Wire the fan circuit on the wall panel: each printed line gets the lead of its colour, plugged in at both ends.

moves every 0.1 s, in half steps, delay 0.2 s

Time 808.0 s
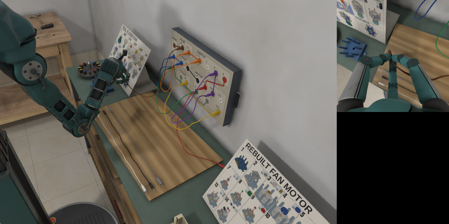C539 R445679533527582550546535418000t500486652i505503653m496503653e407683450

R514452499495512463500
R517452499495512463500
R520454499497512464500
R523456502498512463500
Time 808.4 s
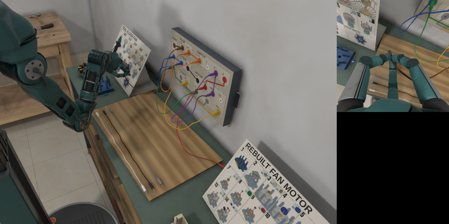C539 R448669532552574543546518413000t500486652i505503653m496502653e406681456

R525458503500512462500
R528458503501512463500
R531458503501512463500
R535460505503512462500
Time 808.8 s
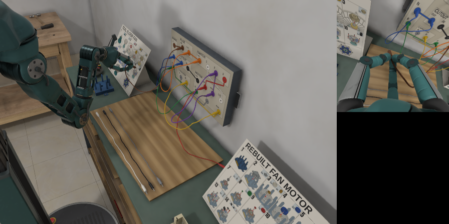C539 R454659532574557536541504409000t500486652i505503653m496502653e403680460

R539464507504514463500
R542466507504514463500
R549468509504512463500
R557470513507512464500
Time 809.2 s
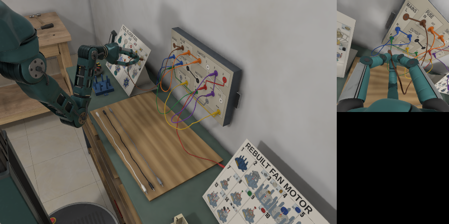C539 R462650533589535529532496405000t500486652i505503653m496502653e401680461

R566474518507514464500
R572478522506512467500
R576484524505508478500
R574492525
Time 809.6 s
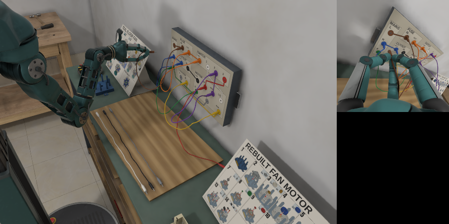C539 R475643536597510520521491403000t500486652i505503653m496502653e402680461

R559498522
R541502516
R522502508
hold
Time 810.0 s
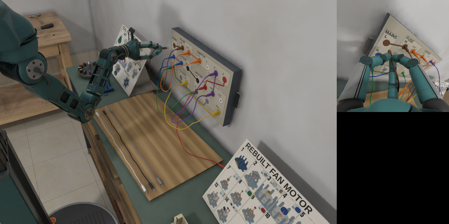C539 R489642540598503518518492402000t500486652i505503653m496502653e409677465

hold
hold
hold
hold
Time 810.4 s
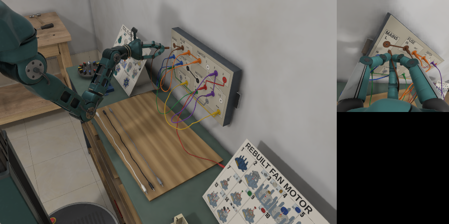C539 R491642541598503518518492402000t500486652i505503653m496502653e410676466

R510496510497500503500
R521494516495500507500
R524494517
R519500511
R512502506
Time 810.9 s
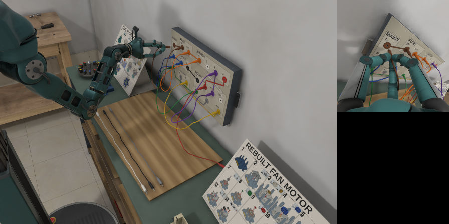C539 R493641542598505518518490402000t500486652i505503653m496503653e412674468

R511504501
R517504505
R516504507
R516504507
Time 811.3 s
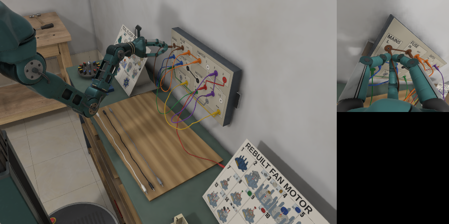C539 R495641543598506518518490402000t500486652i505503653m496503653e414673469

R518506506
hold
hold
Ri483490489
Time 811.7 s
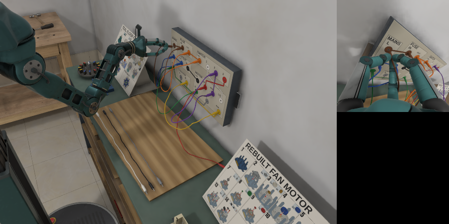C539 R495640544598506518519491402001t500486652i506503653m495503653e414672470

hold
hold
R510508500
R501508494
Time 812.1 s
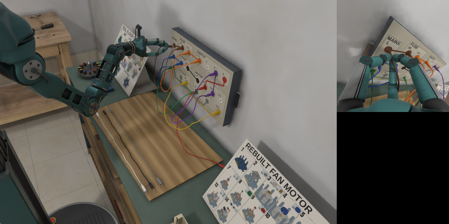C539 R495640544598506518519491402001t500487652i506503653m495503654e414672470

R492506491
R486502489
R485500491
R491498495
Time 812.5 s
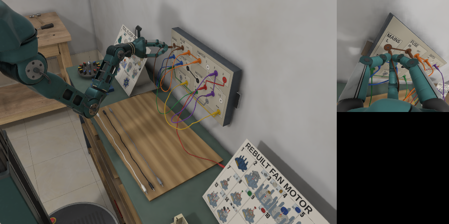C539 R495641543598506518518490402000t500486652i505503653m496502653e413673469

hold
hold
hold
hold
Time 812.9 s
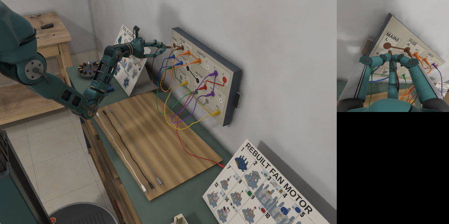C539 R493641542598506518518490402000t500486652i505503653m496502653e412674468

hold
hold
R500500500503494497500
R500502500505488493500
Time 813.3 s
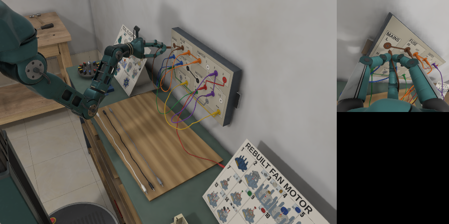C539 R493641542598506518518490402000t500486652i505503653m496502653e412674468

R499504498505484491500
R500502497507482487500
R500502497507484487500
R502502499505488491500
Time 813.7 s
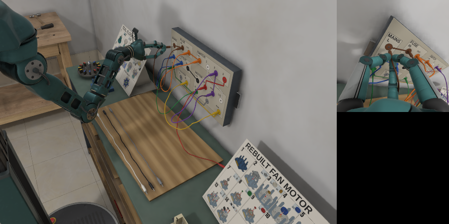C539 R493642542596501526526492404000t500486652i505503653m496503653e412676464

R505500503503492495500
R511500507
R512502506
R513502503
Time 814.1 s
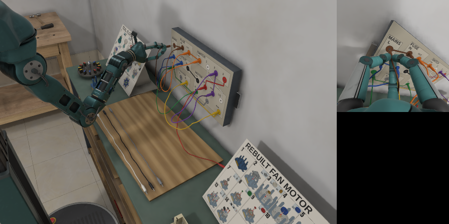C539 R493642542594494534534494406000t500486652i505503653m496503653e412678460

R511502504
R508498507
hold
R505502503
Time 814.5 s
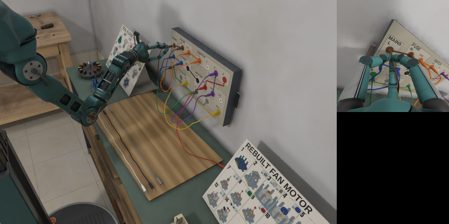C539 R496642543594493534534494406000t500486652i505503653m496503653e413677461

hold
hold
hold
hold
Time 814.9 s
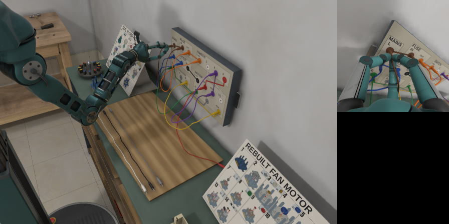C539 R496642544594493534534494406000t500486652i505503653m495503654e414677461

R505500503
R508500504
R509502505
R512502506
hold
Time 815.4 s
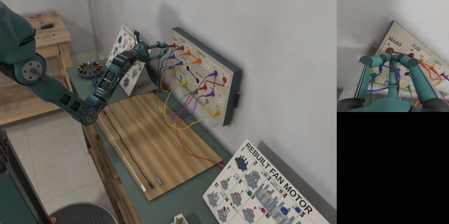C539 R496642544594493534534494406000t500486652i505503653m495503653e414677462

hold
R504502502
hold
hold
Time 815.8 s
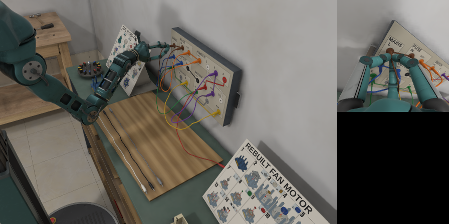C539 R497642544594493534534494406000t500486652i505503653m495503653e414676462

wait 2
Rt500507497i490494493m510494493
Rt500501499i501501497m499501497
Rt500498500i509505499m491505499
Rt500498501i510506500m489506500
R500500500t500497501i510506501m489506501
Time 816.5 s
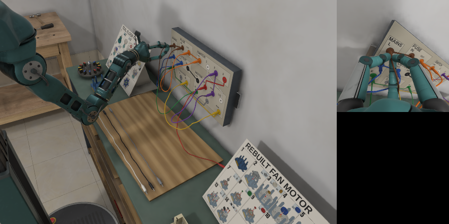C539 R497642544594493534534494406002t500485652i506503652m495503652e414677462

Rt500498501i504502501m495503501
R499500498m499501500
hold
R500500500500496503500
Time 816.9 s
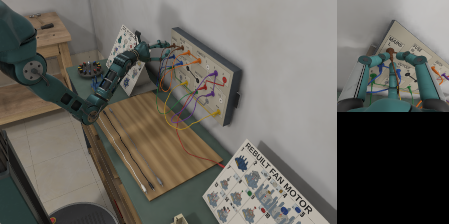C539 R497642544594493534534494406019t500483653i515509653m484509653e414676462

R500500500498490504500
R502498499497484505500
R502498499495480507500
R501498502497482505500
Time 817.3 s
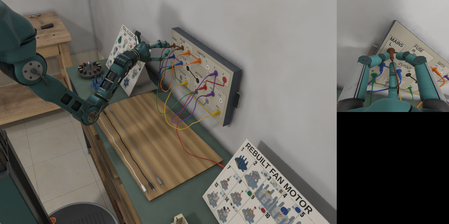C539 R497642544592496538538493408018t500482653i515509653m485509652e415677461

R501498502498488504500
R500500500500494503500
hold
hold
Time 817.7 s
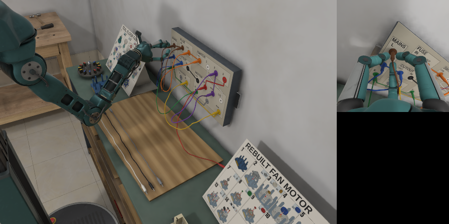C539 R497642545588500548548493413018t500482653i515509653m485509652e417676460

hold
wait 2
Rt500506500i495497500m504498500
hold
Rt500506500i495497500m504497500
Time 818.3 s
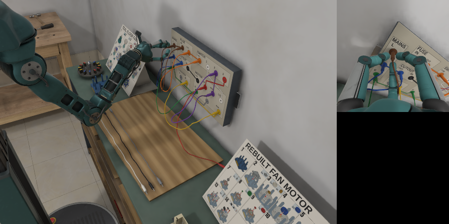C539 R497642545587500549549494413018t500482653i515509653m485509652e418676460

Rt500502499i498499499
Rt500507497i492495496m508496496
Rt500511494i487492492m513492492
R505498503t500509496i489494494m511494494
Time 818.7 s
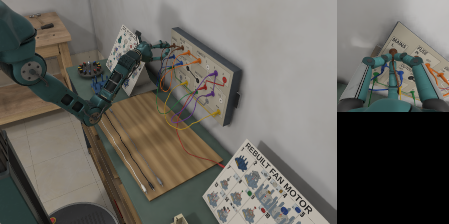C539 R497642545587500549548493413007t500489653i510506653m489507653e418676460

R509498505t500508496m510494494
R515500509t500508496i490494494
R522502511t500509495i489494493m512493493
R527502514498500501500t500511494i487493492m513492492
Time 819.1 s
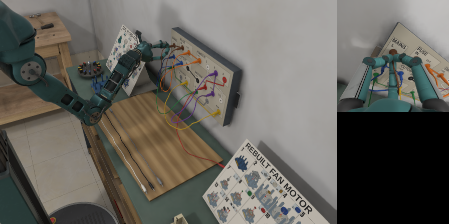C539 R497641545587500549549493413002t500492652i507504651m491505651e418676460

R534502516t500507497i492495496m508495496
R534504516t500504498i495497498m505497498
R528504516
R528504516
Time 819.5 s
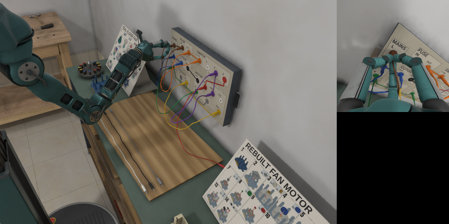C539 R498641546587501549549493413001t500492651i507504651m491505651e420674462

R528504516
hold
hold
R513504507
R502504499
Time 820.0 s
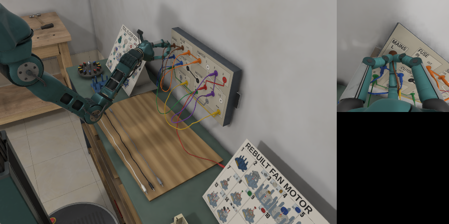C539 R499641546587501549549493413002t500492651i507504650m490506650e420674462

R497506497
R496502495
Rt500506497i493496496m508496496
Rt500507497i492495495m509495495
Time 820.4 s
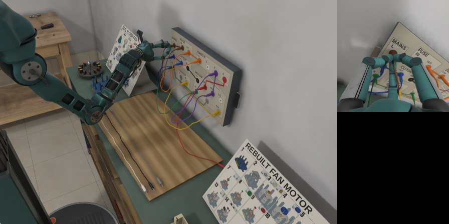C539 R498642546587500549549493413002t500491651i507504651m490506651e419675461

Rt500508496i491495494m510494494
Rt500508496i490494494m511494494
Rt500509495i489494493m512493493
Rt500510495i488493493
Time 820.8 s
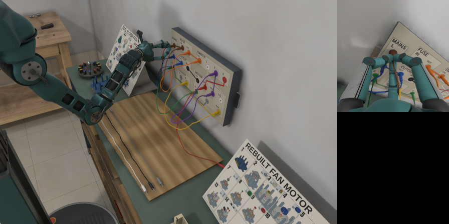C539 R498642545587501549549493413002t500492652i507504651m491505651e419675461

Ri488493492m513493492
Rt500506497i492495495m509495495
Rt500497499i501500499m501500499
Rt500492501i507504501m495503501
Rt500492501i507504501m494503501
R497500500t500494501i507504501m494503501
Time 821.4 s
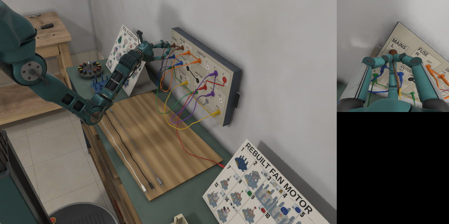C539 R498642545587501549549493413004t500490651i508505651m490506652e419675461

Ri503502500m498501500
hold
hold
R499500498
R495500497
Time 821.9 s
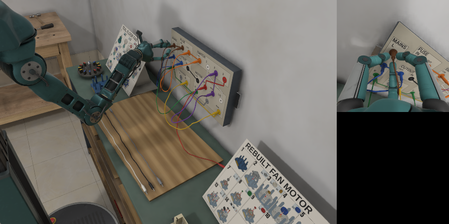C539 R498642545587501549549493413018t500483652i515509652m485508652e418676460

R489500493
R480498488
R466498481
R456500474
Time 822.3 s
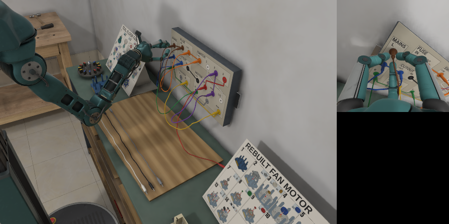C539 R496642544587501549549493413018t500483652i515509652m485508652e418676460

R445500467
R434500460
R426500457
R421498456
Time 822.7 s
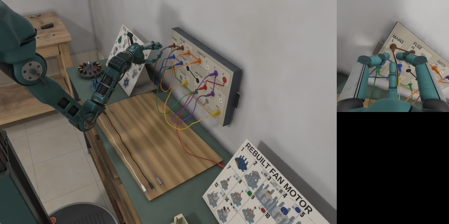C539 R486642539587501549549493413018t500483652i515509652m485508652e412680456

R411496476498498507500
R403494498494496515500
R407500509492494525500
R415510507488494533500
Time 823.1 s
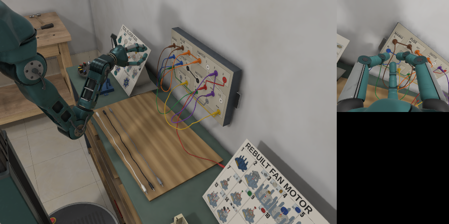C539 R468641532587504550550494414018t500483652i515509652m485508652e402684449

R427518502485494535500
R435522499485494535500
R442528498485494535500
R448534496483494537500
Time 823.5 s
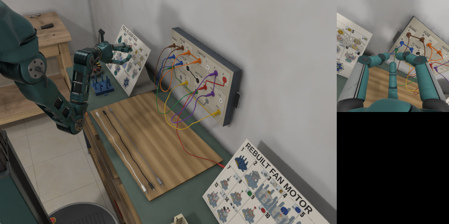C539 R451645534581528552554499416018t500483652i515509652m485508652e400683454

R452536495483496537500
R458538496482496535500
R462542495482498535500
R465546492482498535500
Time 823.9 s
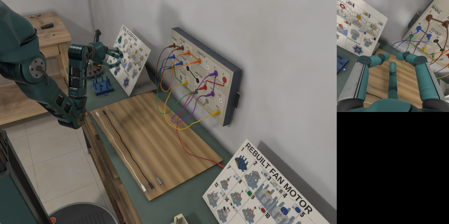C539 R439652533568553550557505418018t500483652i515509652m485508652e400681459

R468546492481498534500
R472548491479500535500
R477550493478500533500
R478552492478500533500
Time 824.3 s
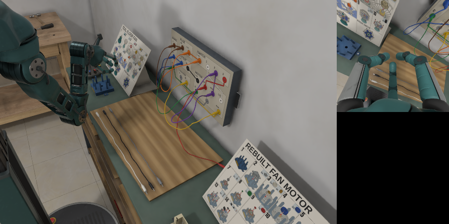C539 R431662532552574543556508418018t500483652i515509652m485508652e401679463

R481556492477500532500
R484560490477502532500
R487562490477502532500
R488568489476502530500
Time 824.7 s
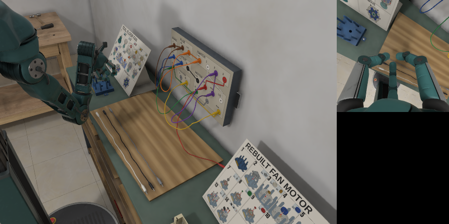C539 R426675530532590529554508416018t500483652i515509652m485508652e403679464

R491574489474504529500
R494580489474504529500
R500590487476504525500
R504596486482502519500
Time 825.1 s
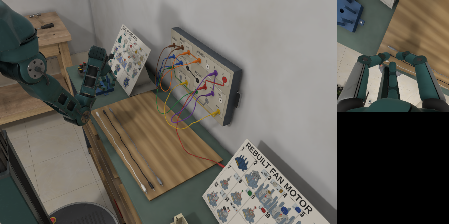C539 R423690527511599512550505413018t500483652i515509652m485508652e405679462

R507594487489502512500
R508582488
R508564491
R505544496
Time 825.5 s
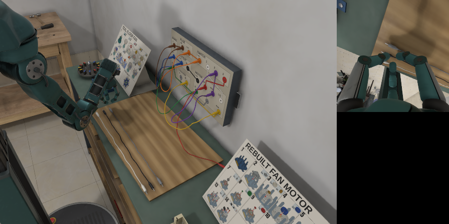C539 R424709524498600500548501412018t500483652i515509652m485508652e405681458

R503522500
hold
hold
hold
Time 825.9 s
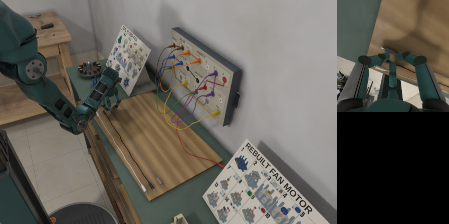C539 R425717523499600501548501412018t500483652i515509652m485508652e403683454

Rt500484500i499499501
hold
Rt500483500
Rt500488500
hold
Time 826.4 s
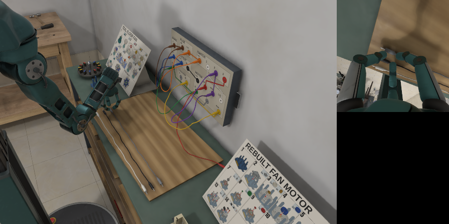C539 R425717523499600501548501412025t500471653i515508653m485508652e403683454

hold
Rt500499500
hold
hold
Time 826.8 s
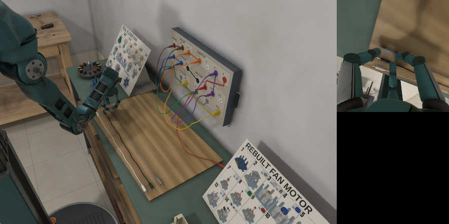C539 R425717523499600501548501412033t500459653i514508653m485508652e403683454

R502506499500496500500
R503512500502492499500
R503516500503490500500
R503514500501490502500
R502516499500494500500
R500518500
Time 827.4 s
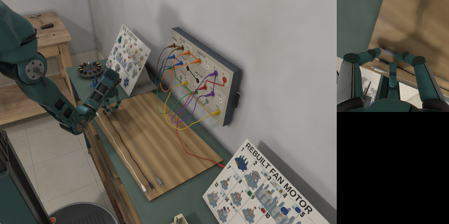C539 R425719523499600502552502415033t500459653i514508653m485508652e403683453

R499518498
R500514500
hold
hold
